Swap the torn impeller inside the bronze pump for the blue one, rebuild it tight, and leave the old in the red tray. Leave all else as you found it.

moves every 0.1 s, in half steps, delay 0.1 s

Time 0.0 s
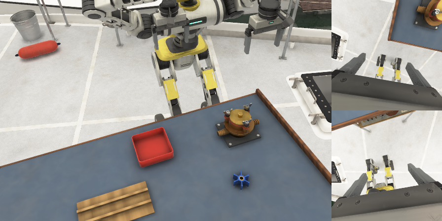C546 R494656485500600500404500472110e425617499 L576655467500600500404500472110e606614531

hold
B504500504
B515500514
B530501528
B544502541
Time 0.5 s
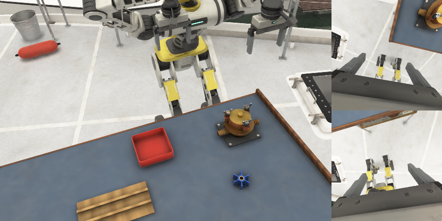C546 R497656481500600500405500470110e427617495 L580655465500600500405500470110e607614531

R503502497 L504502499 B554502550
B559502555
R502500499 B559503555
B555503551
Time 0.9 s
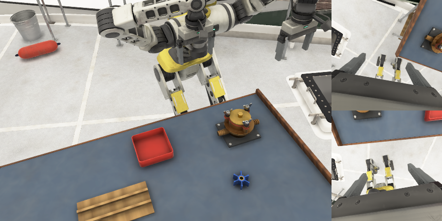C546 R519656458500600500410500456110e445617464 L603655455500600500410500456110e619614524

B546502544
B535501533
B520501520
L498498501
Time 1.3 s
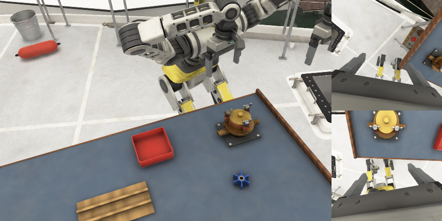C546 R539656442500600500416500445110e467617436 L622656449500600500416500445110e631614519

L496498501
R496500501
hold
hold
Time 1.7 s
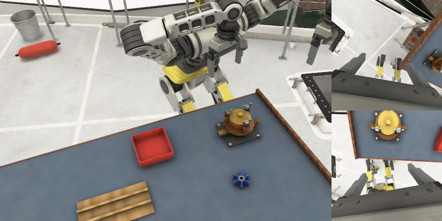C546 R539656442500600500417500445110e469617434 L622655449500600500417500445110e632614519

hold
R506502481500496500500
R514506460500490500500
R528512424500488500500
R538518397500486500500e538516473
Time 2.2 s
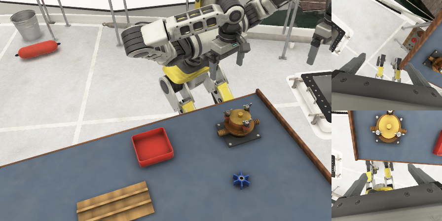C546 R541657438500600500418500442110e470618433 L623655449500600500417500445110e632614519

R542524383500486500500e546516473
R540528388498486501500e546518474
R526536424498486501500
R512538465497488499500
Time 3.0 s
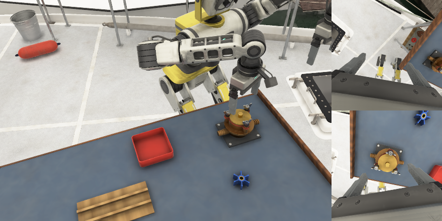C546 R550667410500600500429500430110e481624425 L623655449500600500417500445110e632614519

hold
hold
hold
R510506505500534500460
R520512508500566500460
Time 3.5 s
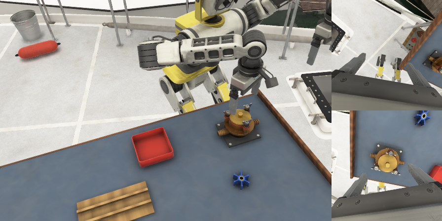C546 R550667410500600500429500430110e481624425 L623655449500600500417500445110e632614519

R524516509500580500460e518482509
R524516509500582500460e519480513
R524514509500582500460e520482510
R524516509500576500470e520486508
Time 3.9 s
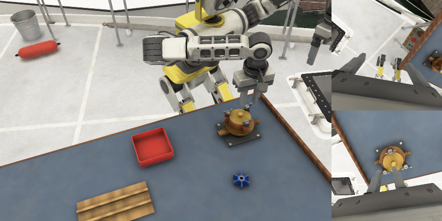C546 R556670412500600500401500484017e485621426 L623655449500600500417500445110e632614519

R514528504499548498500e509496501
R505540503
R500534500500502500500
R500520500
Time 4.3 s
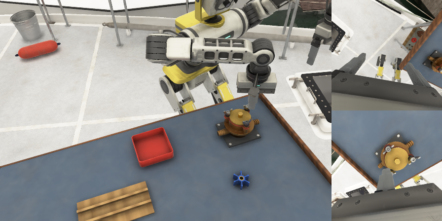C546 R558676413500600500401500513000e487620426 L623655449500600500417500445110e632614519

hold
hold
hold
hold
R512500511500512500500
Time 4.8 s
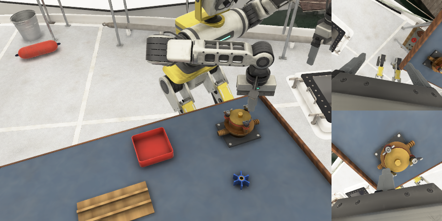C546 R558678413500600500401500513000e487621426 L623655449500600500417500445110e632614519

R523500524500524500500
R517500534500528500500
R502500539500528500500
R488500546502528499500
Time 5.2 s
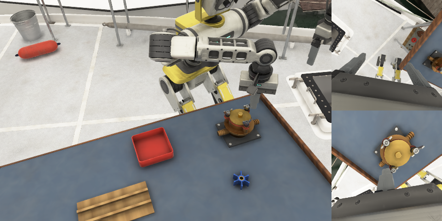C546 R561678417500600499404500529000e489619427 L623655449500600500417500445110e632614519

R473498532500528500500e471486516
R461500510502528499500e462490512
R460500494502528499500
R467500477500528500500
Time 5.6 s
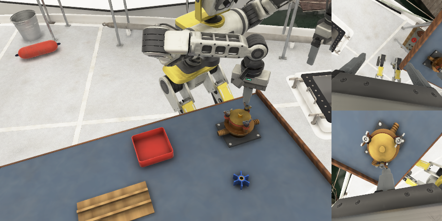C546 R555678423500600500412500548000e485617430 L623655449500600500417500445110e632614519

R480500464500528500500e483512493
R497500459500528500500e501518485
R515500462500528500500e519512488
R529500474498528501500
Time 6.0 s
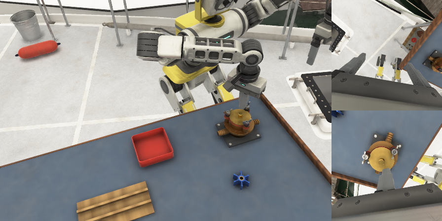C546 R552678416501600501424500565000e481619428 L622655449500600500417500445110e632614519

R539500485500528500500
R538500507500528500500
R533500523500528500500
R520498536500528500500
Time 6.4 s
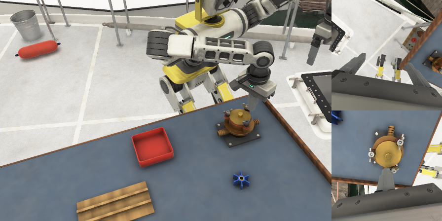C546 R559678414500600500439500580000e488618428 L623655449500600500417500445110e632614519

R505498541500528500500
R485500537499528498500
R472500530500528500500
R462500512500528500500e461506498
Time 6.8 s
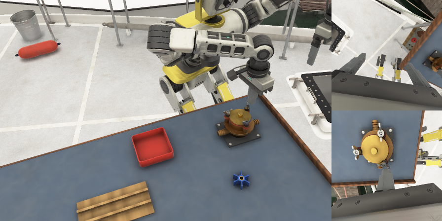C546 R559678422500600499457501590000e489615431 L623655449500600500417500445110e632614519

R461500496500528500500e460514492
R465500478503528501500e467520490
R478500465501528502500e481522487
R498500461500528500500
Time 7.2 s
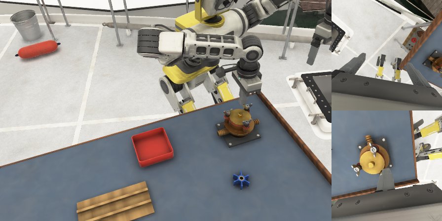C546 R552678420500600500477500597000e481617430 L623655449500600500417500445110e632614519

R512500458498530501500
R528500470500530500500
R538500488500528500500
R540498506500528500500
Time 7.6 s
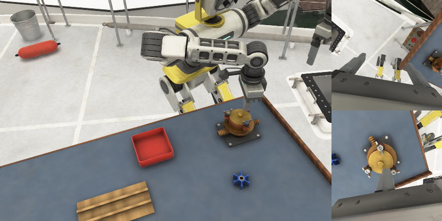C546 R555678414500600500499500600000e484619428 L622655449500600500417500445110e632614519

R535500522500528500500
R519500534500528500500
R505500541499528498500
R488500540499528498500
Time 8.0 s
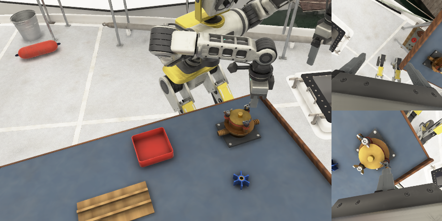C546 R561678418500600500520500598000e490617430 L623655449500600500417500445110e632614519

R473500528500528500500
R464498512500528500500e463504497
R459498496500528500500e460512492
R465500478500528500500e467518490
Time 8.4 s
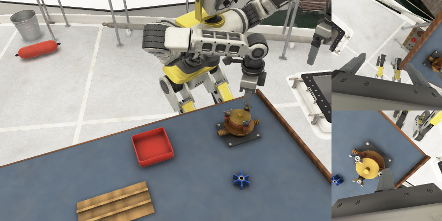C546 R557677423500600499537500593000e485615431 L623655449500600500417500445110e632614519

R478500465501528502500e481522487
R495500459501528502500
R512500460500528500500
R529500472500528500500
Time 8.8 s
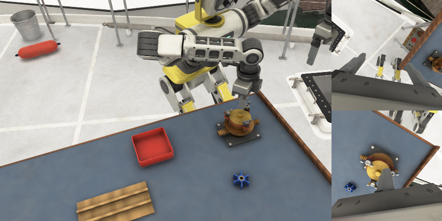C546 R552677416500600500558500582000e481619429 L622655449500600500417500445110e632614519

R536498482499526498500
R525488494500516500500
R509476501
R499478511
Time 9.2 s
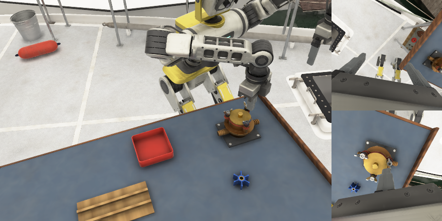C546 R558676413500600500570500572000e487618429 L623655449500600500417500445110e632614519

R495488518497500499528
R493496523
R495498523500500500500
R498498513
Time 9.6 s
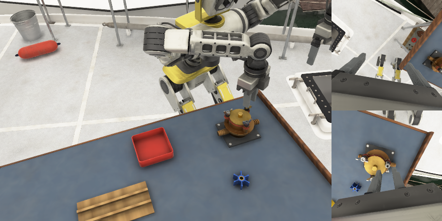C546 R557673417500600499570500572028e486616430 L623655449500600500417500445110e632614519

R499500504
hold
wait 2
R500506500500504500500
R500514500500506500500
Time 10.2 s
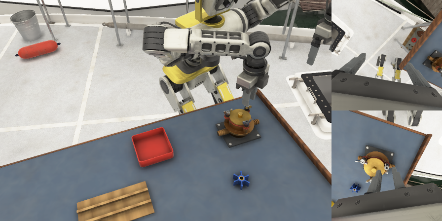C546 R557673418500600499570500572028e485616431 L623655449500600500417500445110e632614519

R500530500
R500538500500502500500
R500528500
R500510500500500500472
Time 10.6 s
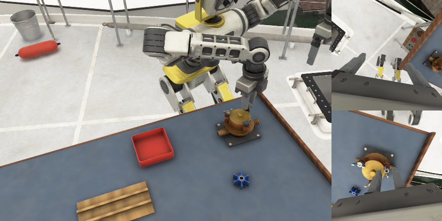C546 R557679418500600499572500570028e485617429 L623655449500600500417500445110e632614519

R500500500
hold
hold
R500498500500494500500
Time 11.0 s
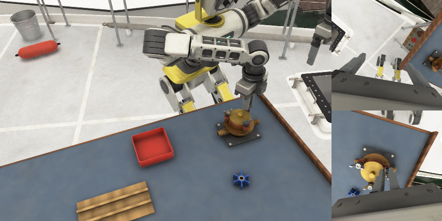C546 R556680418500600499572500570013e485618429 L623655449500600500417500445110e632614519

R500498500500458500500e498504494
R500498500500418500500
R500498500500400500500
R500498500500396500500e497522484
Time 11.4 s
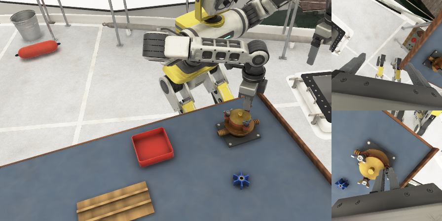C546 R556680418500600500539500592013e485619428 L623655449500600500417500445110e632614519

R500498500500396500500
R500496500500396500500
R500496500500396500500
R500496500500396500500e501516489
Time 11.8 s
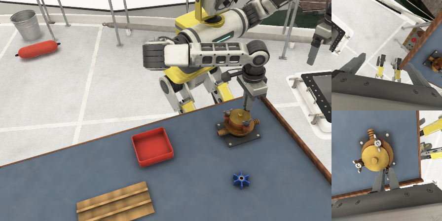C546 R556680418501600500465500593013e484624424 L623655449500600500417500445110e632614519

R500496500500396500500
R500500500500404500500
R500498500501438502500
R500494500
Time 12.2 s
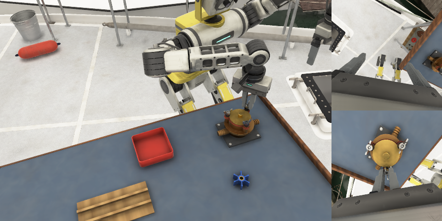C546 R557679418501600500412500548013e484629421 L623655449500600500417500445110e632614519

R501494502500496500500
hold
R500500500
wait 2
R500492500
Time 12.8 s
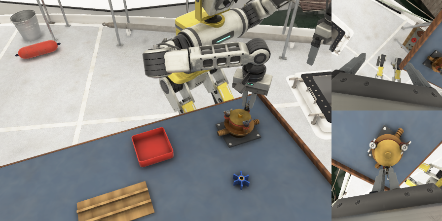C546 R557678418500600500410500544013e484629421 L623655449500600500417500445110e632614519

R503482497500502500500
R518474484500506500500
R535474466500512500500e540486506
R559484441500516500500e564492504
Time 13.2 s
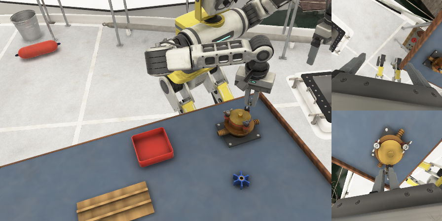C546 R559674416500600500411500546013e486628421 L623655449500600500417500445110e632614519

R576496423500520500500e591504502
R582518417498522501500e601518501
R578538422498522501500
R561570440497520499500
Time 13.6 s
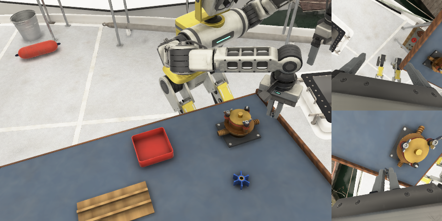C546 R575675400500600501419499559013e504628422 L623655449500600500417500445110e632614519

R538596460497520499500
R517596480498518501500
R506580494500516500500
R502560499
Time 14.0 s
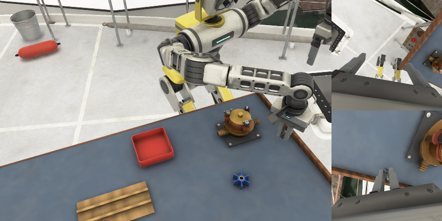C546 R582693393499600500428500570013e515638420 L623655449500600500417500445110e632614519

R500544500
R500528500
R500516500
R500508500
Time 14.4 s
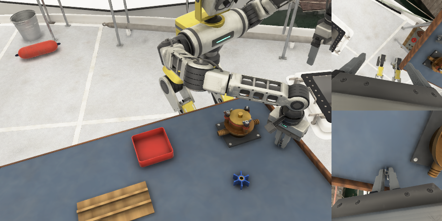C546 R582702393500600500430500571013e514642418 L623655449500600500417500445110e632614519

R498504501500502500515
R498500501
hold
hold
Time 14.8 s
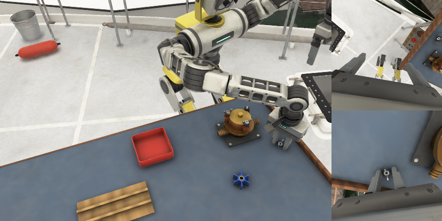C546 R581702393500600500431500572028e514643418 L623655449500600500417500445110e632614519

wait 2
R500492500
R500482500
R502468499
R502458499500504500500
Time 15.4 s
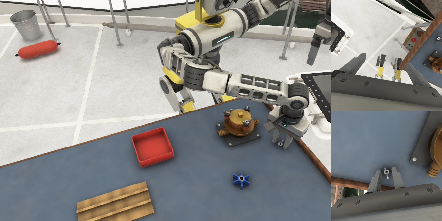C546 R581700393500600500431500572028e514642418 L623655449500600500417500445110e632614519

R501446502500526500500e504468513
R498438501500554500472
R487426500500576500500
R473420502500586500500
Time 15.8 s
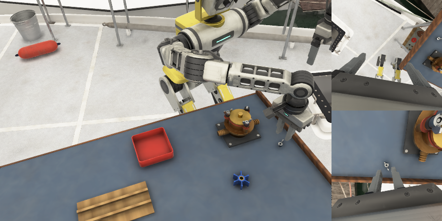C546 R581688393500600500452500588010e515636421 L623655449500600500417500445110e632614519

R453428505498592501500
R433446507500596500500
R416468506500596500500e418462508
R411486506500592500500e413468509
